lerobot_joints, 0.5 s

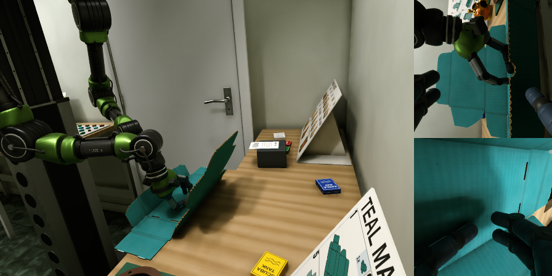R joints -20 5 83 -4 -80 -67, 499 7 824, 14 63 -76, -6 77 63, 15, tips 0 -14 144, 12 18 147, -12 18 147. L joints -30 -36 110 0 -33 0, 375 51 903, 86 -49 -14, -12 7 -99, 101, tips 0 60 146, 12 -58 147, -12 -58 147. Torso joints 717. Base. Camera 894 -593 1247, -41 86 -31, 91 39 -13
{"right_j1.pos": -20.2, "right_j2.pos": 4.9, "right_j3.pos": 82.9, "right_j4.pos": -3.7, "right_j5.pos": -80.2, "right_j6.pos": -67.0, "right_grip.pos": 12, "right_thumb_x.pos": 0.0, "right_thumb_y.pos": -14.5, "right_thumb_z.pos": 143.5, "right_index_x.pos": 11.5, "right_index_y.pos": 17.9, "right_index_z.pos": 146.6, "right_middle_x.pos": -11.5, "right_middle_y.pos": 17.9, "right_middle_z.pos": 146.6, "left_j1.pos": -29.8, "left_j2.pos": -35.8, "left_j3.pos": 110.2, "left_j4.pos": 0.1, "left_j5.pos": -32.7, "left_j6.pos": -0.3, "left_grip.pos": 80, "left_thumb_x.pos": 0.0, "left_thumb_y.pos": 60.0, "left_thumb_z.pos": 145.5, "left_index_x.pos": 11.5, "left_index_y.pos": -58.1, "left_index_z.pos": 146.8, "left_middle_x.pos": -11.5, "left_middle_y.pos": -58.1, "left_middle_z.pos": 146.8, "t1.pos": 717.5, "forward.pos": 0.0, "left.pos": 0.0, "turn_left.pos": 0.0}

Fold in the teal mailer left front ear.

{"right_j1.pos": -20.2, "right_j2.pos": 5.1, "right_j3.pos": 80.7, "right_j4.pos": -3.8, "right_j5.pos": -78.9, "right_j6.pos": -66.9, "right_grip.pos": 42, "right_thumb_x.pos": 0.0, "right_thumb_y.pos": -52.1, "right_thumb_z.pos": 148.5, "right_index_x.pos": 11.5, "right_index_y.pos": 18.0, "right_index_z.pos": 146.8, "right_middle_x.pos": -11.5, "right_middle_y.pos": 18.0, "right_middle_z.pos": 146.8, "left_j1.pos": -2.4, "left_j2.pos": -30.8, "left_j3.pos": 107.0, "left_j4.pos": 30.8, "left_j5.pos": -55.4, "left_j6.pos": -62.3, "left_grip.pos": 80, "left_thumb_x.pos": 0.0, "left_thumb_y.pos": 59.6, "left_thumb_z.pos": 145.6, "left_index_x.pos": 11.5, "left_index_y.pos": -57.9, "left_index_z.pos": 146.4, "left_middle_x.pos": -11.5, "left_middle_y.pos": -57.9, "left_middle_z.pos": 146.5, "t1.pos": 716.3, "forward.pos": -0.1, "left.pos": 0.1, "turn_left.pos": 0.0}
